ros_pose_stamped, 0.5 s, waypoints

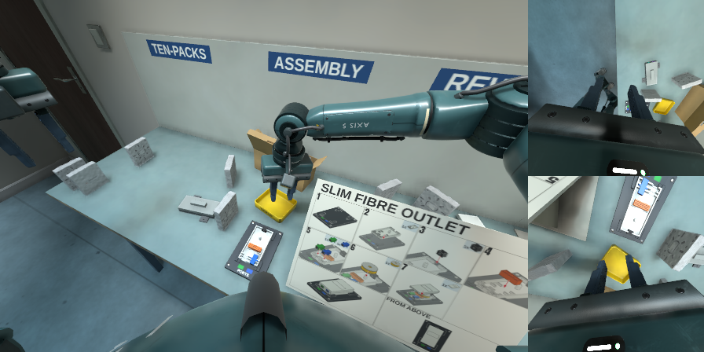R 452 -47 140, -1 4 -100, -14 99 4, 34. L 392 382 325, 1 -1 -100, 77 -64 1, 45. Base. Head 0 43. Camera 112 0 526, 73 0 -68, 0 -100 0
right_pose: {position: {x: 0.4520, y: -0.0472, z: 0.1397}, orientation: {x: 0.070, y: -0.997, z: -0.020, w: 0.003}}
right_gripper: {position: 0.0342}
left_pose: {position: {x: 0.3915, y: 0.3820, z: 0.3253}, orientation: {x: 0.906, y: 0.424, z: 0.001, w: 0.004}}
left_gripper: {position: 0.0448}
base: {forward: 0.0000, left: 0.0000, turn_left: 0.000}
head: {pan: -0.001, tilt: 0.750}

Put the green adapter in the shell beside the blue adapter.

right_pose: {position: {x: 0.4655, y: -0.1250, z: 0.1809}, orientation: {x: -0.263, y: -0.964, z: -0.028, w: 0.014}}
left_pose: {position: {x: 0.3917, y: 0.3823, z: 0.3256}, orientation: {x: 0.903, y: 0.430, z: 0.001, w: 0.005}}
base: {forward: 0.0000, left: -0.0002, turn_left: 0.000}
